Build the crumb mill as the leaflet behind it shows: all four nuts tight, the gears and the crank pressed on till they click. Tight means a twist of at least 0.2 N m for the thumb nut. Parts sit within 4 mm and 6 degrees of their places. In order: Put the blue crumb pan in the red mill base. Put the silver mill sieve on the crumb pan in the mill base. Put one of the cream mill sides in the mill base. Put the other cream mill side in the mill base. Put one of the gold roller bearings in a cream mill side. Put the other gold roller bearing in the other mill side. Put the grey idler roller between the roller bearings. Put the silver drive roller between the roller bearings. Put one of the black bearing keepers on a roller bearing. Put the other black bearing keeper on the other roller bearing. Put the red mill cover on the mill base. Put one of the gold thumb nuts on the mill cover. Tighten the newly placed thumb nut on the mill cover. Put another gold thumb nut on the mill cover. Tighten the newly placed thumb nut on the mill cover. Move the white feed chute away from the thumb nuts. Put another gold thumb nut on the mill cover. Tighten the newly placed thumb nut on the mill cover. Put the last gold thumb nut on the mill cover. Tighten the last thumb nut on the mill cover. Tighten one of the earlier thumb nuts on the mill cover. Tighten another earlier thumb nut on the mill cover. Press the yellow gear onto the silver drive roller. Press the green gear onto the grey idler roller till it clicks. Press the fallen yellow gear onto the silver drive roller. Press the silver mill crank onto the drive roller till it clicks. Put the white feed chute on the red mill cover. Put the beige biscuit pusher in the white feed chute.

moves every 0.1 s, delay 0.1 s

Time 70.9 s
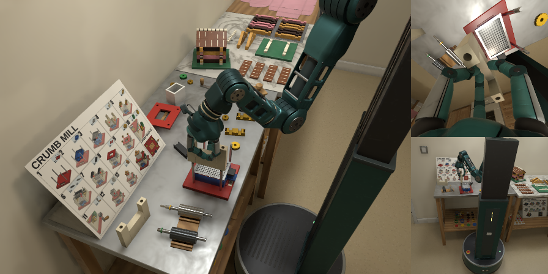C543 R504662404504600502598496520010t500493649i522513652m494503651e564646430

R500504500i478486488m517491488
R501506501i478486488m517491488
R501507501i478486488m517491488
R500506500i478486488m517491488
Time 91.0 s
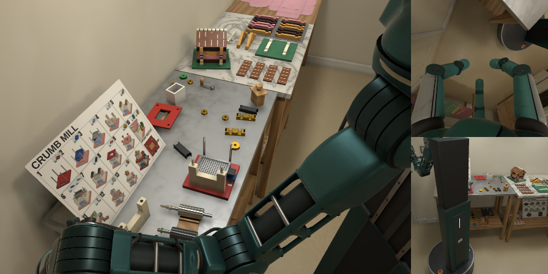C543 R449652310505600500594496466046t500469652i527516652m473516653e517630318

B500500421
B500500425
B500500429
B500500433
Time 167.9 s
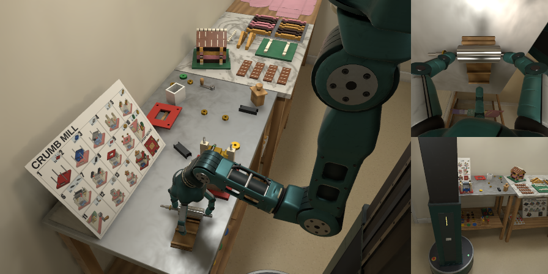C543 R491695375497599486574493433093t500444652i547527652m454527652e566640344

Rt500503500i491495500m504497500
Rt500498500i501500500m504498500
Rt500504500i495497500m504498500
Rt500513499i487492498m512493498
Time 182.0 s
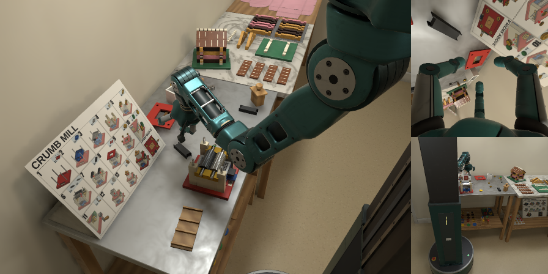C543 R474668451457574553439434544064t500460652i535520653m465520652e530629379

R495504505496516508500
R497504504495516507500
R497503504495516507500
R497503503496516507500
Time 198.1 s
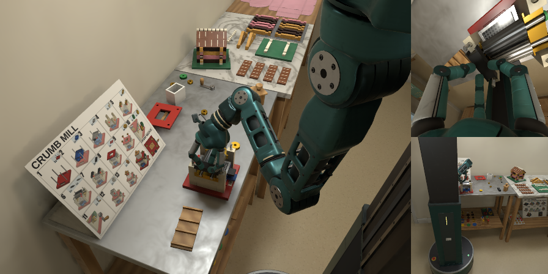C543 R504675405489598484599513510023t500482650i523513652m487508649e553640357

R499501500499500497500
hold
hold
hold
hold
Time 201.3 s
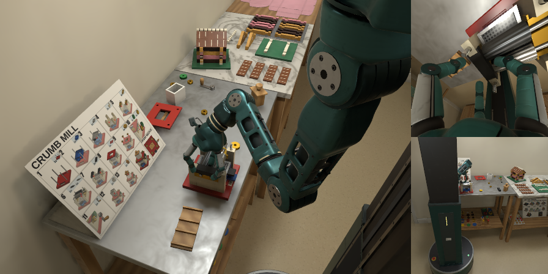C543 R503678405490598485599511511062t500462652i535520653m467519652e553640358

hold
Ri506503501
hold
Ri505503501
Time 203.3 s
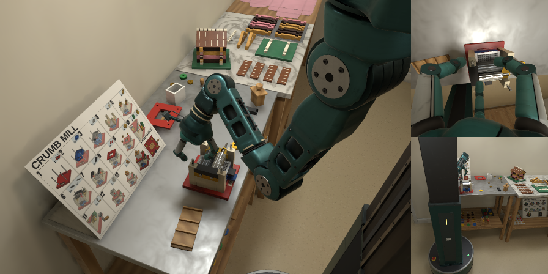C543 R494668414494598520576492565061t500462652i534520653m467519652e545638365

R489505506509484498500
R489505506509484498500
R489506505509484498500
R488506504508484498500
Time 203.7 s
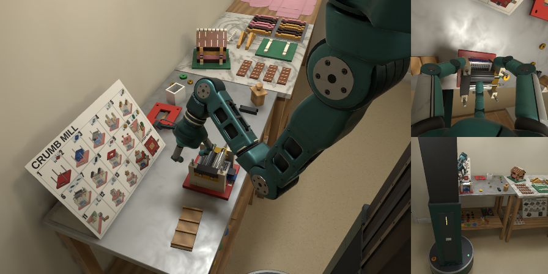C543 R488671417490594532555478581061t500462652i534520653m467519652e543637365

R488506504508484497500
R488505504508484497500
R488505503508484497500
R489505503508483497500
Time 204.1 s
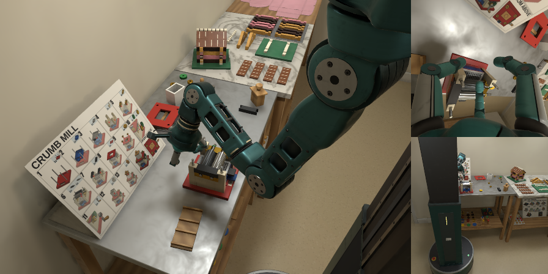C543 R483673419486591540535467588061t500462652i534520653m467519652e540637366

R489505502507483497500
R489505501507484497500
R488505501507484497500
R488505500507483496500
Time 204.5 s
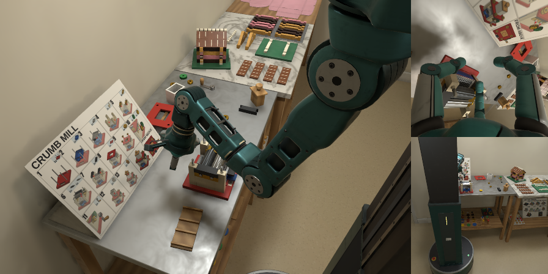C543 R478675419479587545511456589061t500462652i534520653m467519652e538636366

R488505499507483496500
R489505499506483496500
R489505499506483496500
R490504498506483495500
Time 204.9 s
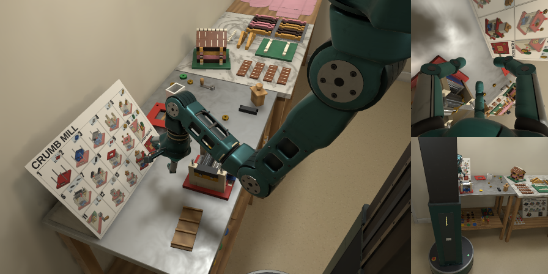C543 R472677419471583547482447583061t500462652i534520653m467519652e536635366

R490504497505483495500
R489504497505483495500
R490504497505483495500
R490503496505483495500
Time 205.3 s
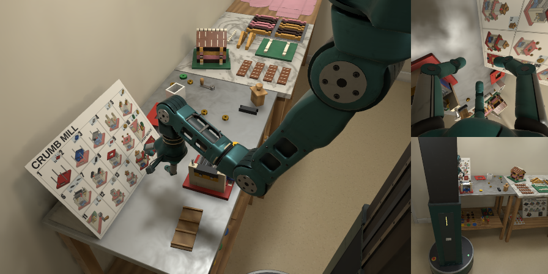C543 R468679418466582546460443572061t500462652i534520653m467519652e533635366

R490503496505484495500
R491503496505484495500
R491503495504483494500
R491502494504483494500
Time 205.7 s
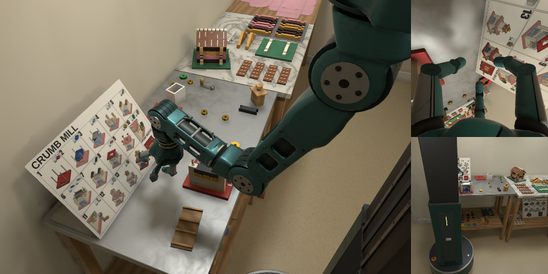C543 R464680416461582542439443555061t500462652i534520653m467519652e530634366

R492502494504483494500
R492502494504483494500
R492501494504483493500
R492501494504483493500
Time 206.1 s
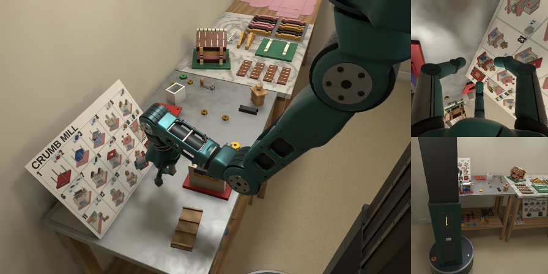C543 R460681412459584536420448530061t500462652i534520653m467519652e527633365

R493501494503483493500
R493500493503484493500
R493499494503485494500
R496499496502491497500
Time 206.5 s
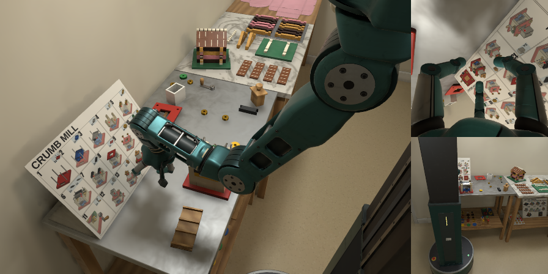C543 R457681410459586531412454510061t500462652i534520653m467519652e524631365

hold
hold
hold
hold
R497500498501493496500
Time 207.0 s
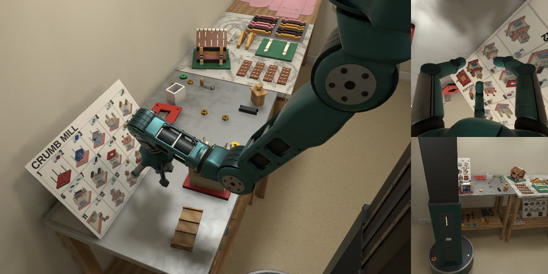C543 R457681410459586530411455508061t500462652i534520653m467519652e524632364

R495499495502486493500
R493497493503483492500
R493496492503483492500
R494496493503484492500
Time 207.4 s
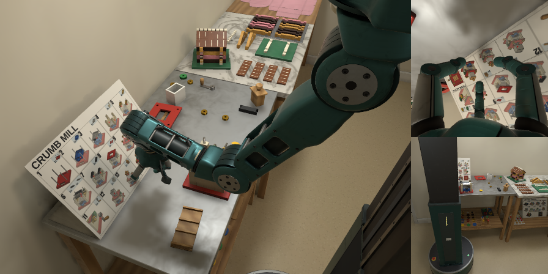C543 R454680407462589524408465485061t500462652i534520653m467519652e520630364

R495495493503484492500
R494494493503484492500
R494493493503484492500
R494492493503484492500
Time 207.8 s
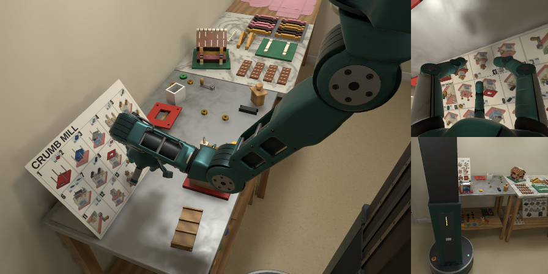C543 R452677403469593520411479459061t500462652i534520653m467519652e516628363

R494492493503484491500
R494491492503484491500
R493489492502484492500
R493487492502484491500
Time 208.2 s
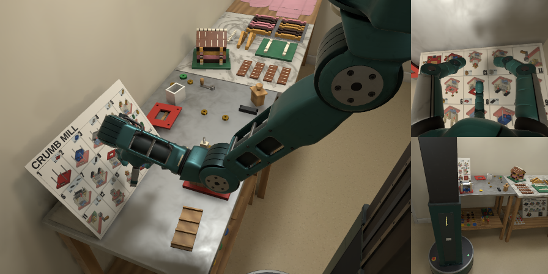C543 R450674400476596517421490440061t500462652i534520653m467519652e512626361

R493487492503484491500
R492486492503484492500
R492486492503485492500
R492486492503486493500
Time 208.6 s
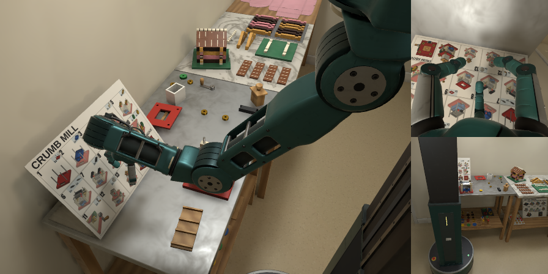C543 R446667396485598516439504421061t500462652i534520653m467519652e508623359

R493488492502488494500
R494491493501490495500
R494494494501491496500
R496500495501493497500
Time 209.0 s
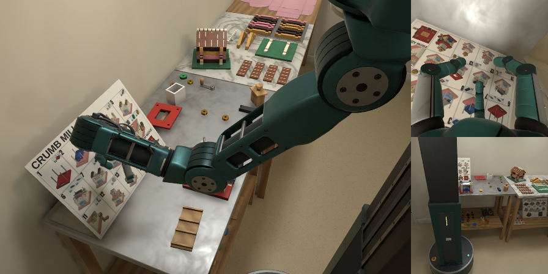C543 R444663393490598516451509413061t500462652i534520653m467519652e505622357

R497504496501496498500
hold
hold
hold
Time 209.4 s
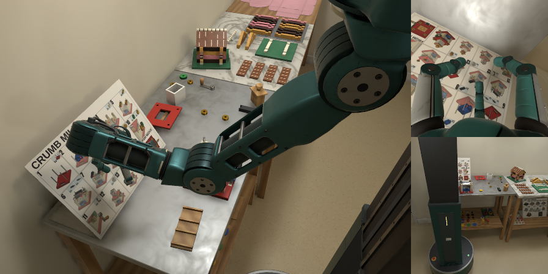C543 R443664392491598517455511412061t500462652i534520653m467519652e504621356

B496500500
B484500500
B470500500
B464500500
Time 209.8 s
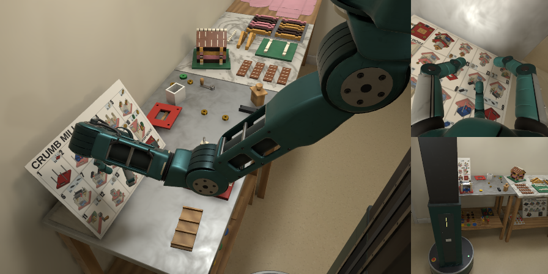C543 R448666391492598516455511412061t500462652i534520653m467519652e510621354

B469500500
B483500500
B496500497
B501500492
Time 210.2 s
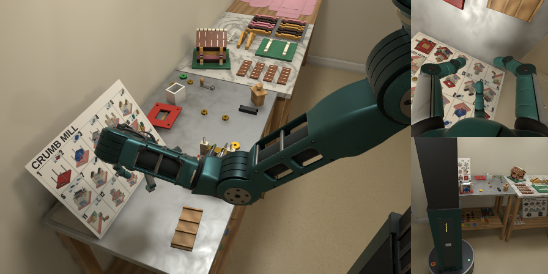C543 R459663386490598517454511412061t500462652i534520653m467519652e519621351

B501500485
B501500477
B500500471
B499500465
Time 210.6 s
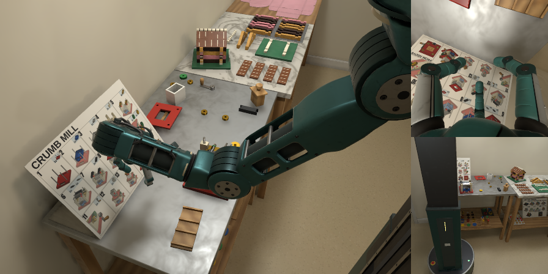C543 R462664397492598517448511415061t500462652i534520653m467519652e519621356

R502499500 B500500459
R498502502 B500500452
B500500447
B500500442
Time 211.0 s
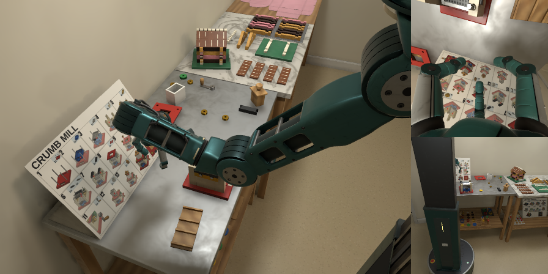C543 R470665413495598518437511423061t500462652i534520653m467519652e523621365

B500500437
B500500433
R502499500 B500500429
B500500425
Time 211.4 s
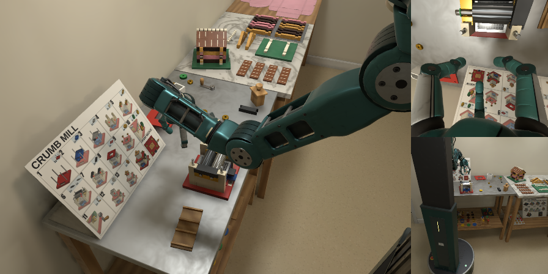C543 R489664435498598519423511437061t500462652i534520653m467519652e531621378

B500500423
B500500420
B500500418
B500500416
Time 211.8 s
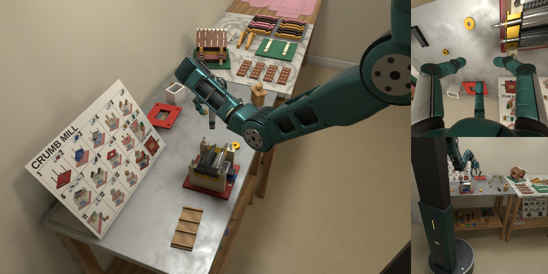C543 R516665457503598519410511457061t500462652i534520653m467519652e543621391

B500500415
B500500415
R500500500 B500500416
B500500417
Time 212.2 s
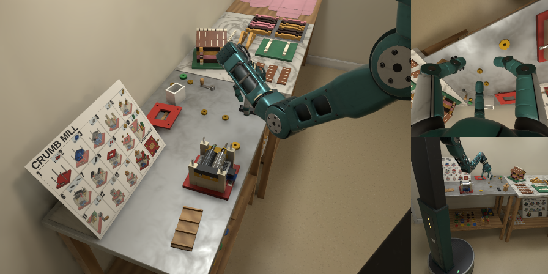C543 R549665472507598517402511481061t500462652i534520653m467519652e559622401

B500500418
B500500420
B500500422
B500500425
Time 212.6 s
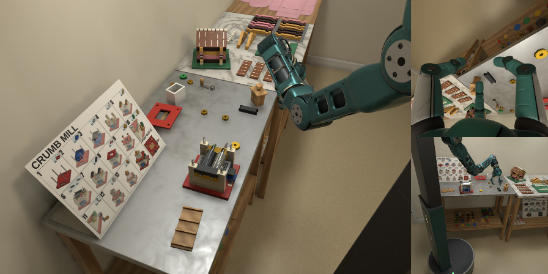C543 R584665477511598515401511506061t500462652i534520653m467519652e576622407

B500500429
R499500500 B500500433
B500500438
B500500443
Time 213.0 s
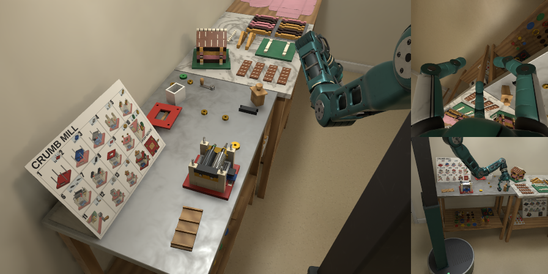C543 R613665476514598512404511526061t500462652i534520653m467519652e591622408

B500500448
B500500454
R499500500 B500500460
B500500466
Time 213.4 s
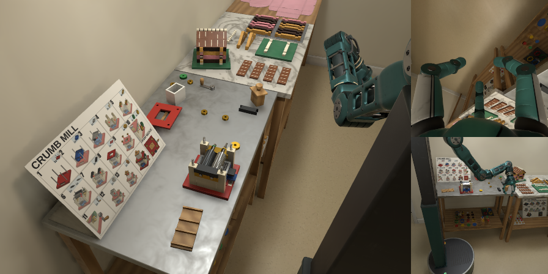C543 R633665471516598510409511539061t500462652i534520653m467519652e601622407

B500500472
B500500479
R499500500 B500500486
B500500492
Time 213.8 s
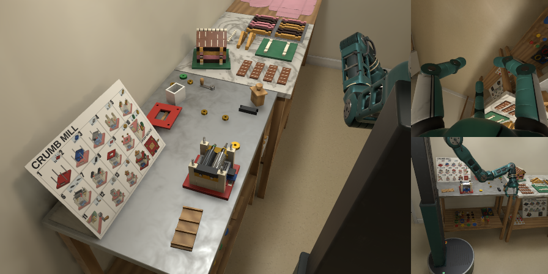C543 R642665468517598509412511546061t500462652i534520653m467519652e606622406

B502500498
B507500500
R500500501 B515500501
B524500500
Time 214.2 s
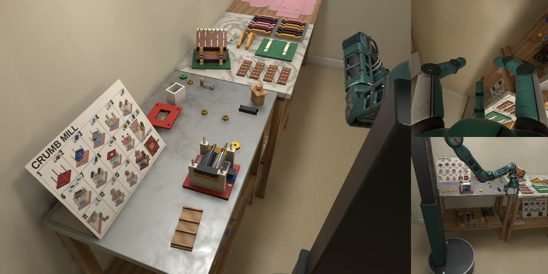C543 R644664471517598510412511546061t500462652i534520653m467519652e607622409

B532500500
B539500500
B546500500
B552500500
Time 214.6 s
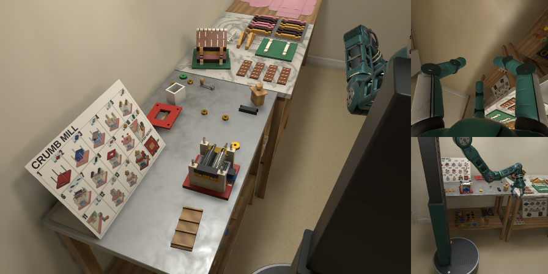C543 R651664488517598509412511546061t500462652i534520653m467519652e613622424

B557500500
B561500500
B565500500
B568500500
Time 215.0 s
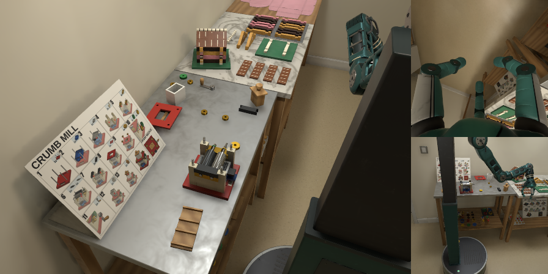C543 R659664510517598509412511546061t500462652i534520653m467519652e623621449

B570500499
B571500499
B571500499
B570500500
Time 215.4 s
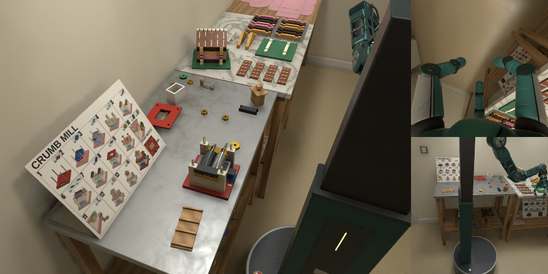C543 R671665539517598509412511546061t500462652i534520653m467519652e635621478

B567500500
B564500500
B561500500
B556500500
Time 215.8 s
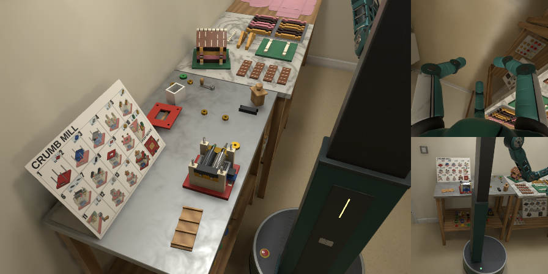C543 R683665568517598509412511546061t500462652i534520653m467519652e645621504

B550500499
B544500499
B537500500
B530500500
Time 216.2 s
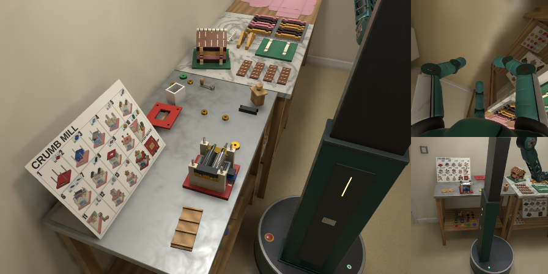C543 R690665584517598509412511546061t500462652i534520653m467519652e653621522

B522500500
B514500500
B506500500
B501500503
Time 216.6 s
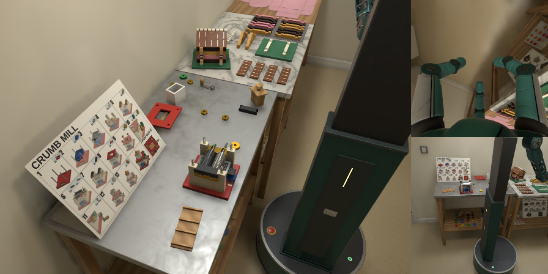C543 R692665590517598509412511546061t500462652i534520653m467519652e656621529

B500500509
B500500516
B500500523
R499501502 B500500530
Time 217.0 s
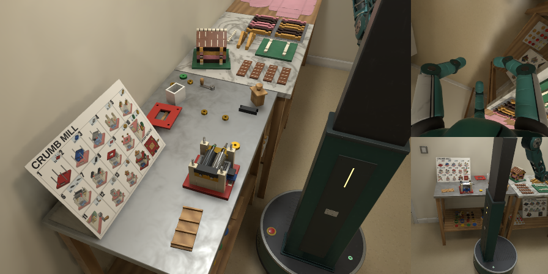C543 R686664591516598510410511543061t500462652i534520653m467519652e652621529

B500500536
B500500542
B500500548
B500500553
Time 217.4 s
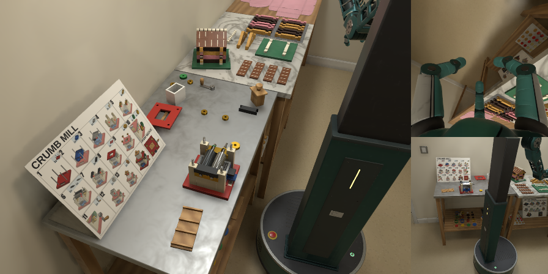C543 R669665597515598512406511531061t500462652i534520653m467519652e643621530

R499500500 B500500558
B500500563
B500500568
R499500500500499500500 B500500571
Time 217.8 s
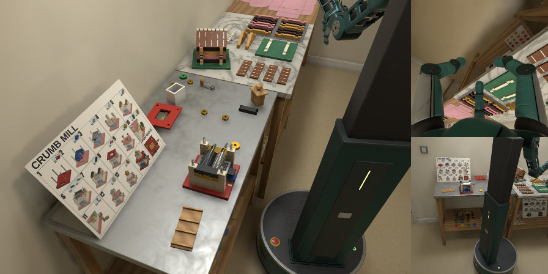C543 R642665600513598514401511513061t500462652i534520653m467519652e629621530

B500500575
B500500578
B500500580
B500500582
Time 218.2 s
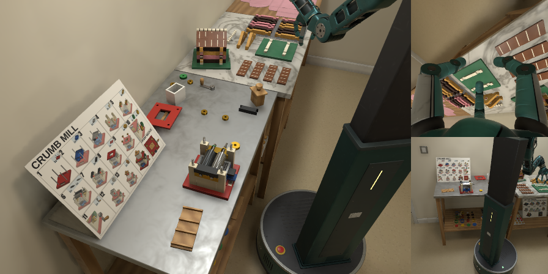C543 R608665597509598517401511489061t500462652i534520653m467519652e613621525

B500500584
B500500585
B500500584
B500500584
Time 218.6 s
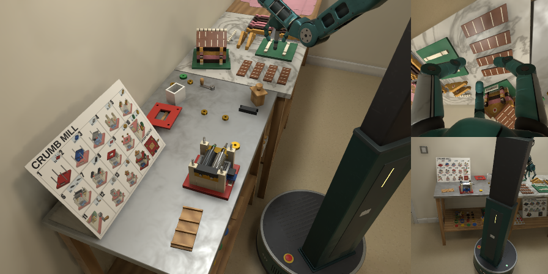C543 R574665584504598519407511464061t500462652i534520653m467519652e596621517

B500500583
B500500582
B500500580
B500500578
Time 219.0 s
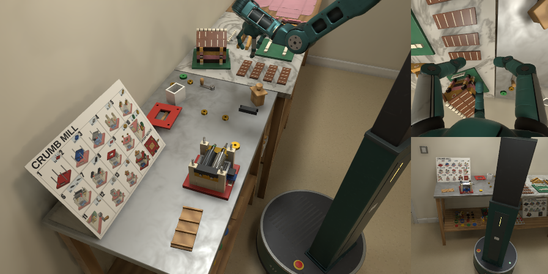C543 R545665564500598519419511442061t500462652i534520653m467519652e583621504

B500500574
B500500570
B500500567
B500500562
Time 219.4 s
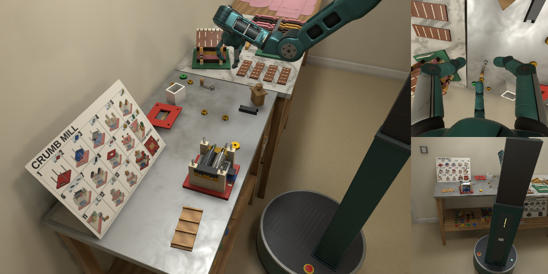C543 R522665539495598518435511424061t500462652i534520653m467519652e574621491

B500500557
R501500501 B500500552
B500500547
B500500540
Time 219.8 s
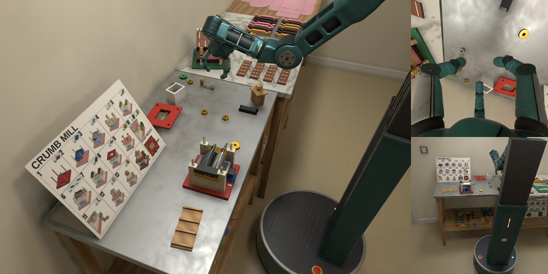C543 R511665520492598517448511415061t500462652i534520653m467519652e569622480

B500500534
B500500528
B500500521
R500500501 B500500514
